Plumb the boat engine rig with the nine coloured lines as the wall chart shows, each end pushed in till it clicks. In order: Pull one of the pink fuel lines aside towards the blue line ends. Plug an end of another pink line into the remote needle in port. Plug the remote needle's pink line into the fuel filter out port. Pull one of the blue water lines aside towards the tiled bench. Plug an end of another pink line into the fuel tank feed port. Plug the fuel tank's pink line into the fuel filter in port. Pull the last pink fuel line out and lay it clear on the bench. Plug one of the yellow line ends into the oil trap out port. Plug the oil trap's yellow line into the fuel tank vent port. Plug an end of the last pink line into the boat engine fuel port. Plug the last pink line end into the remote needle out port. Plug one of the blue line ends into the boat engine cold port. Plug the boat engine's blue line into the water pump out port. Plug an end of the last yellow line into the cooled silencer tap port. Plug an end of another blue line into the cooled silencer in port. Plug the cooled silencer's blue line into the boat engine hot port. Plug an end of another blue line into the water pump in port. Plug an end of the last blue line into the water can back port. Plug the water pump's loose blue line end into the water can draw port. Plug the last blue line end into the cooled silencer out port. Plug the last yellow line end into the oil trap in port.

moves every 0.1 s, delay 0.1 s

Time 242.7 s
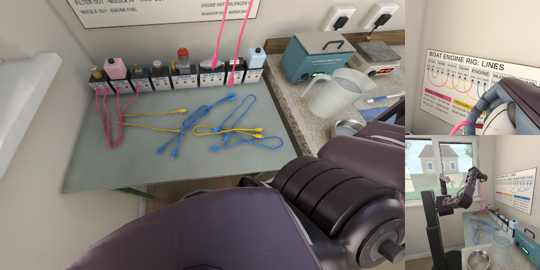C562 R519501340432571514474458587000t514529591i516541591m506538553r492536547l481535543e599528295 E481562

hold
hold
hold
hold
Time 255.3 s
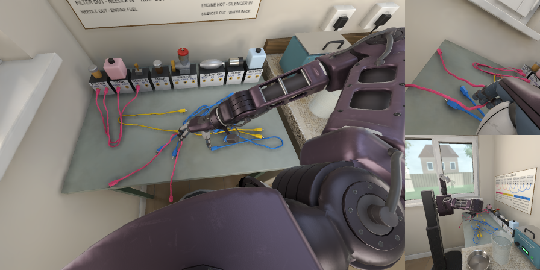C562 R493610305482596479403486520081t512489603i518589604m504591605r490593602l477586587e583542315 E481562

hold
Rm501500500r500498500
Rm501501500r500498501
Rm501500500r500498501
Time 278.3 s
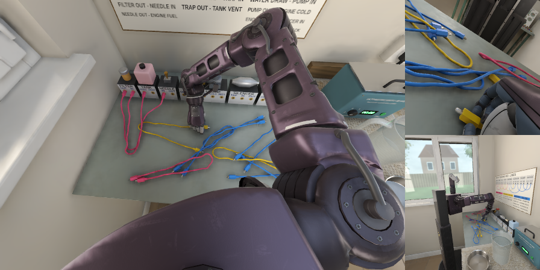C562 R501630329520598498492500400002t515529589i515550590m505536561r492534555l482533549e534544331 E481562

Rt503520488i504482489m500500497l501501498
Rr500500498l501500498
Rm500500497r500500498l500500498
Rr500500498l500500498
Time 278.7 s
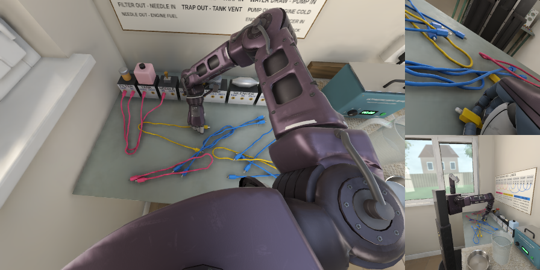C562 R501630329520598498492500400000t515530589i515549590m505537557r492533551l483533546e534544331 E481562

hold
Rm500500498r500500498l500500498
hold
R500500499
R500496499m500501498r500501498l500501499
R500491499
R499484499t502518489i503483490
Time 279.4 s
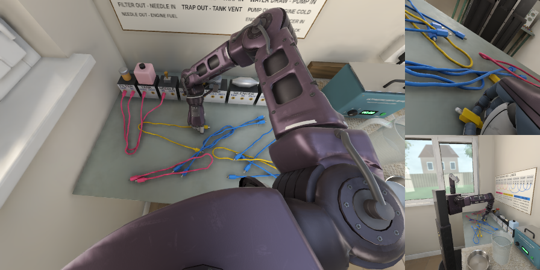C562 R501629329521598498492500400001t515530589i515549590m505537553r492534548l482534544e535543331 E481562

R499478498t502513492i503487493m500501499r500501499l500501499
R499472498t501509495i501491496m500501499
R500471499t501508496i501492497
R500479499r499501499
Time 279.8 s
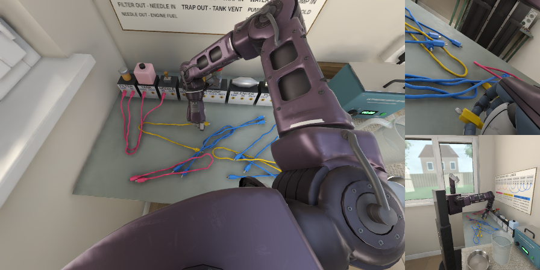C562 R501622329520598498492500400002t515529590i515549591m505538552r492535547l482535543e536538331 E481562

hold
R499498499
hold
Rt502511495i502490495r500501500
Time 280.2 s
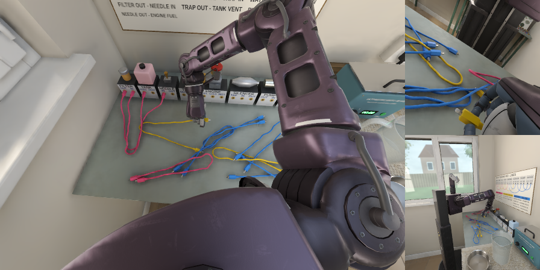C562 R501616329521598498492500400003t515529590i515549591m505538552r491536546l482535543e538535330 E481562

R496494502503494500500
R490483506507483500500
R485473510510473500500e476474494
R483470512510470501500e476472492
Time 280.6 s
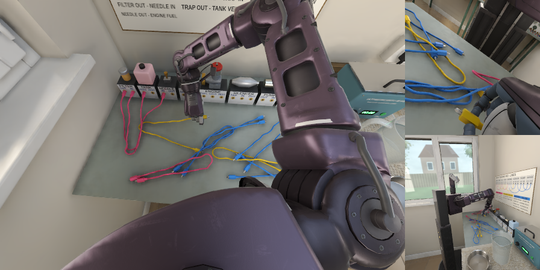C562 R498613331520598507506506400002t515529590i515549591m505538552r491536547l482535543e535532330 E481562

R484470512510470502500
R485471513510470503500e484472489
R485477513510470505500e485471487
R485486513510470506500
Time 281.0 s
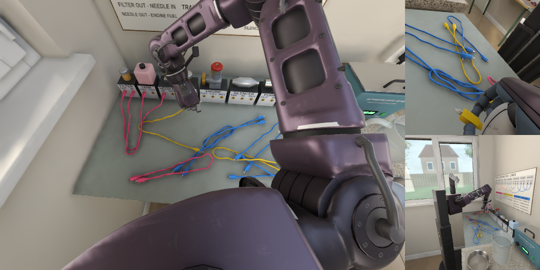C562 R491600338507596529550522416002t515529590i515549591m505538552r491536547l482535543e525518325 E481562

R485498513509470506500
R486511513508470507500
R486522513506471507500
R487527513505473508500t501513494i502490495m500499501e501516507
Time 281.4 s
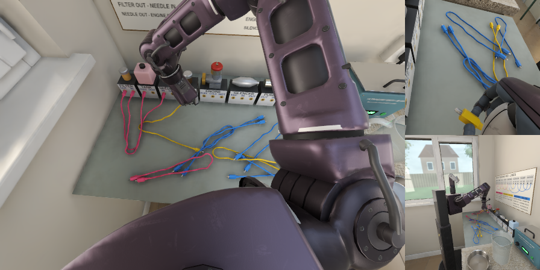C562 R485603344484591537576536445002t515529590i515549591m505538552r491536547l482535543e524517325 E481562

R488530512505474508500t502515492i503488493e507523510
R488530512504475509500t502517491i503486492e513530512
R488530513503475509500t503518489i504484490e518535512
R488529513503475509500t503520487i504482488e520539511
